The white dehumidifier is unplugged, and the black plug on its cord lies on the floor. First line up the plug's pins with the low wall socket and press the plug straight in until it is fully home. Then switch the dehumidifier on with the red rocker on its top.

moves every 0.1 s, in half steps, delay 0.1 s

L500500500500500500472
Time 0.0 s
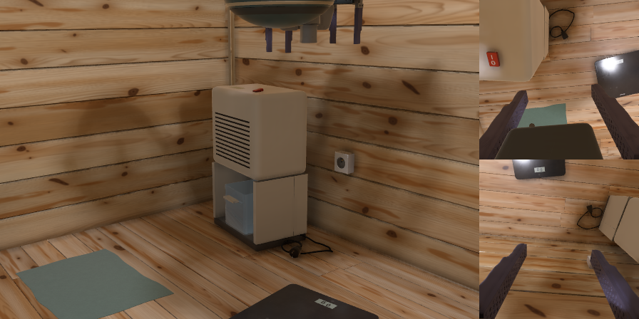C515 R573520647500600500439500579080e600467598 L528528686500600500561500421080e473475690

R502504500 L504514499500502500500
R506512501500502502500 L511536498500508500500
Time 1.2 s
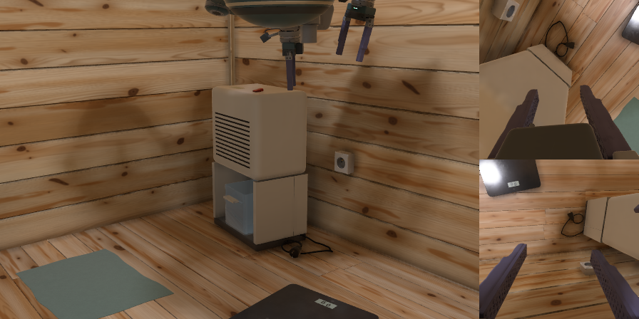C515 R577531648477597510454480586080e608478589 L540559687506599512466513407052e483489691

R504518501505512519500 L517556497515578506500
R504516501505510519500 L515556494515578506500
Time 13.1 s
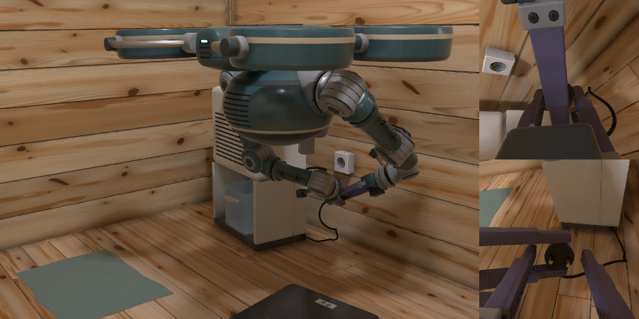C515 R575639656428551547566530569056e596583583 L576640657539544581521581445034e511603644

hold
R500500500500500500460
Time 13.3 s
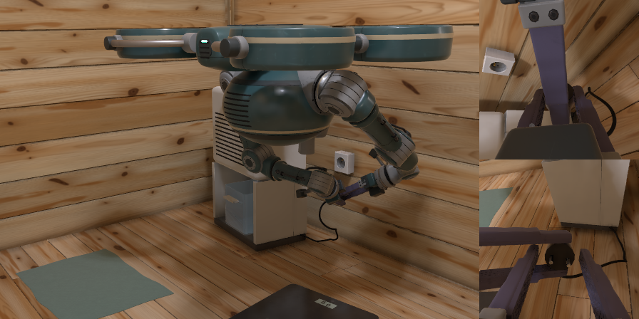C515 R575639655428551547566530569042e596583583 L577640657539544581521581445034e511603644

R500500500500500500463
R500500500
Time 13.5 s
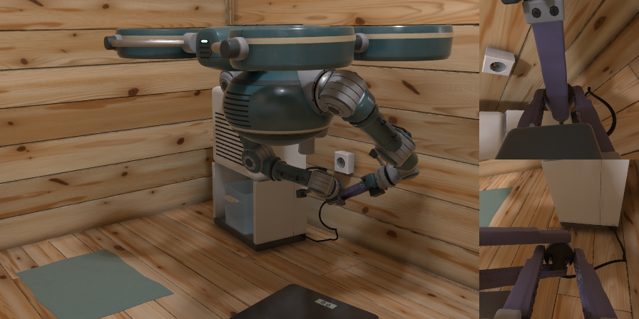C515 R575639655428551547566530569034e596583583 L576639657539544581521581445034e511603643

hold
hold
L500500500500500500512
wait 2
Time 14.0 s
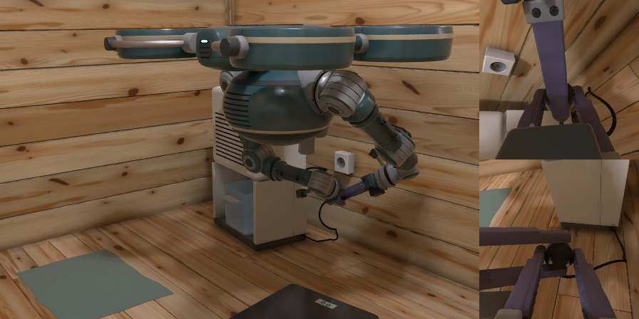C515 R575639655428551547566530569034e596583583 L576639657539544581521581445034e511603643

hold
hold
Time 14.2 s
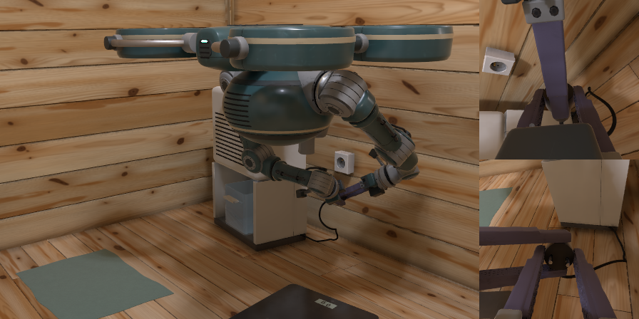C515 R575639655428551547566530569034e596583583 L576639657539544581521581445044e511603643

hold
L500500500500502500500
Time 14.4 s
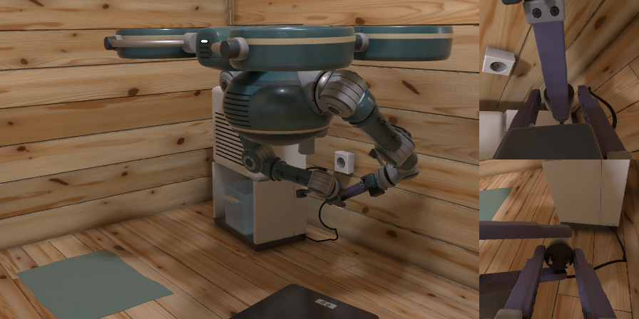C515 R575639655428551547566530569034e596583583 L576639657539544581521581445046e511603643

L495504503501510494500
L491508509502522486500e465500541
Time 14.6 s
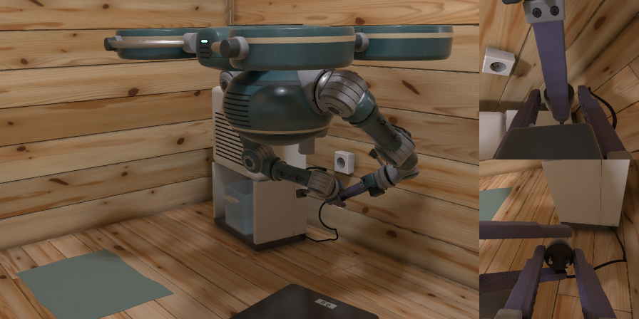C515 R575639655428551547566530569034e596583583 L576640657541544580521581445046e510603644

L486512512504534476500e445496562
R498500502502500498500 L484512514505544470500
